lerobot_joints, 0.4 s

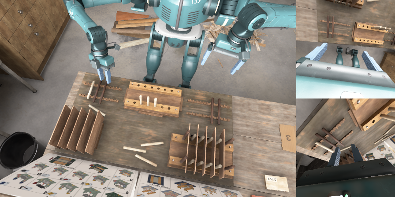R joints 87 65 -78 113 -100 79 71, 491 -271 140, 39 11 -91, 33 91 25, 36. L joints 127 53 -96 110 -66 92 -123, 412 196 286, 17 -13 -98, -4 -99 13, 110. Torso joints 363. Base. Camera 893 35 874, -43 -11 -90, -24 97 0
{"right_j1.pos": 86.8, "right_j2.pos": 65.1, "right_j3.pos": -78.1, "right_j4.pos": 113.5, "right_j5.pos": -100.5, "right_j6.pos": 78.6, "right_j7.pos": 70.7, "right_grip.pos": 32, "left_j1.pos": 126.6, "left_j2.pos": 52.6, "left_j3.pos": -96.1, "left_j4.pos": 109.8, "left_j5.pos": -65.6, "left_j6.pos": 92.3, "left_j7.pos": -122.6, "left_grip.pos": 100, "t1.pos": 362.7, "forward.pos": 0.0, "left.pos": 0.0, "turn_left.pos": 0.0}

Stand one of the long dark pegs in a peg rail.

{"right_j1.pos": 78.9, "right_j2.pos": 79.0, "right_j3.pos": -82.3, "right_j4.pos": 126.5, "right_j5.pos": -124.4, "right_j6.pos": 61.5, "right_j7.pos": 58.4, "right_grip.pos": 32, "left_j1.pos": 126.6, "left_j2.pos": 52.6, "left_j3.pos": -96.1, "left_j4.pos": 109.8, "left_j5.pos": -65.7, "left_j6.pos": 92.3, "left_j7.pos": -122.6, "left_grip.pos": 100, "t1.pos": 362.7, "forward.pos": 0.0, "left.pos": 0.0, "turn_left.pos": 0.0}
